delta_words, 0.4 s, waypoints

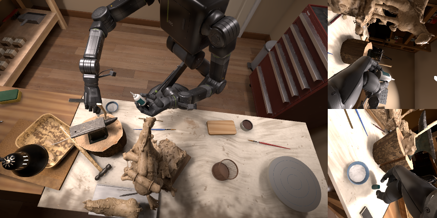R -307 746 387, -30 95 -12, 36 0 -93, 15, tips 15 26 124, 16 68 125, 6 43 73, -10 40 65, -21 39 59. L -61 548 331, -76 -63 15, 52 -44 73, 13, tips 15 -28 124, 16 -66 125, 6 -45 63, -10 -43 56, -22 -42 51. Camera 785, 5 88 47, 100 -6 0

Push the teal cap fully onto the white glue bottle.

R left 1 down 19 tipaway 0 open 2t499498500i499501501m500500501r500500501l500500501 L right 0 tipaway 0 close 13t502483495i502516496r500500500l501501501
